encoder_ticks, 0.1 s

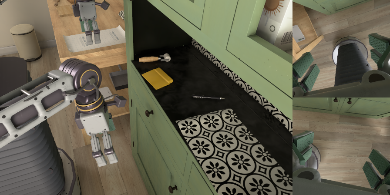R joints 38 99 -31 122 89 -88 39, 445 -481 958, 15 -12 -98, -21 -97 9, 112. L joints 116 23 -96 94 -66 93 -109, 508 -4 1062, 0 0 -100, 0 -100 0, 112. Torso joints 242. Camera 387 -914 1490, 28 71 -64, 93 -37 0
2480,3175,1697,3442,3066,1047,2496,112,3371,2309,956,3121,1300,3103,803,112,242

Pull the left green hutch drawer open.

2477,3133,1658,3444,2965,1078,2549,112,3371,2309,956,3120,1300,3103,803,112,243
